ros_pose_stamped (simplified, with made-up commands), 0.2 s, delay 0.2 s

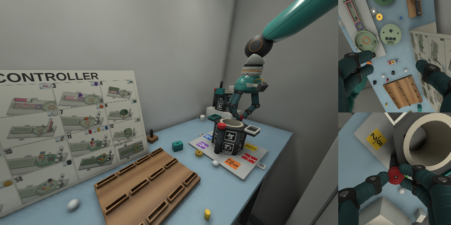R 259 -560 129, 1 2 -100, 74 68 2, 13, tips 0 -16 145, 12 14 146, -12 14 146. L 478 165 293, 0 0 -100, 87 -50 0, 62, tips 0 40 145, 12 -39 146, -12 -39 146. Base. Head -46 20. Camera 173 -67 289, 65 -67 -34, -72 -70 0
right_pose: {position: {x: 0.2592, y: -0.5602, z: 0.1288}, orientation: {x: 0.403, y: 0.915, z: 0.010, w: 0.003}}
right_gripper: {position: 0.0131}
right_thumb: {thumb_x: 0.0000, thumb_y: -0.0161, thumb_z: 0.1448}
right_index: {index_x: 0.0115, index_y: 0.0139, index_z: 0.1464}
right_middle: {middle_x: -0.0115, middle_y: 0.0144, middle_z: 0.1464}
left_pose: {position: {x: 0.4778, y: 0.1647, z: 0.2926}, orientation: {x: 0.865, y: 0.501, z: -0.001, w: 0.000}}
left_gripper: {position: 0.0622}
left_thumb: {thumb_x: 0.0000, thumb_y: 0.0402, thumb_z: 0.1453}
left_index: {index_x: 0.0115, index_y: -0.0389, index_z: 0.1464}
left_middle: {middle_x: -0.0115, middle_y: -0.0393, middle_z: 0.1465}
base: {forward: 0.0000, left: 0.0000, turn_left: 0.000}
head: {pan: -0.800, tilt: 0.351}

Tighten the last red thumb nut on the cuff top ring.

right_pose: {position: {x: 0.2601, y: -0.5597, z: 0.1299}, orientation: {x: 0.758, y: 0.653, z: 0.010, w: -0.001}}
right_gripper: {position: 0.0005}
right_thumb: {thumb_x: 0.0000, thumb_y: 0.0162, thumb_z: 0.1254}
right_index: {index_x: 0.0115, index_y: -0.0106, index_z: 0.1340}
right_middle: {middle_x: -0.0115, middle_y: -0.0110, middle_z: 0.1337}
left_pose: {position: {x: 0.4779, y: 0.1650, z: 0.2926}, orientation: {x: 0.865, y: 0.501, z: -0.001, w: 0.000}}
left_gripper: {position: 0.0626}
left_thumb: {thumb_x: 0.0000, thumb_y: 0.0407, thumb_z: 0.1456}
left_index: {index_x: 0.0115, index_y: -0.0393, index_z: 0.1464}
left_middle: {middle_x: -0.0115, middle_y: -0.0396, middle_z: 0.1465}
